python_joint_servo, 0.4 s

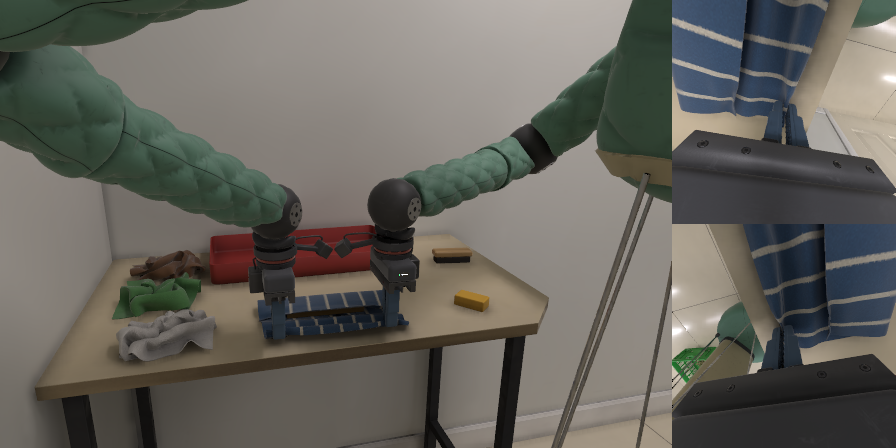R joints 51 17 -97 111 48 -88 34, 462 132 23, 1 -1 -100, 88 -47 1, 4. L joints 65 60 -106 116 58 -63 -51, 558 306 22, 1 0 -100, -88 47 -1, 7. Torso joints 865. Base. Camera -55 697 417, 73 -62 -28, -65 -76 0
right.servo_j([0.899, 0.302, -1.685, 1.929, 0.842, -1.527, 0.600])
right.gripper.move(0.004)
left.servo_j([1.129, 1.042, -1.851, 2.032, 1.008, -1.099, -0.894])
left.gripper.move(0.007)
torso.move(0.865)
base.move(0.000, 0.000, 0.000)

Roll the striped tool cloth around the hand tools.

right.servo_j([0.926, 0.328, -1.643, 1.953, 0.935, -1.522, 0.570])
right.gripper.move(0.000)
left.servo_j([1.175, 1.027, -1.834, 2.036, 1.104, -1.185, -0.920])
left.gripper.move(0.006)
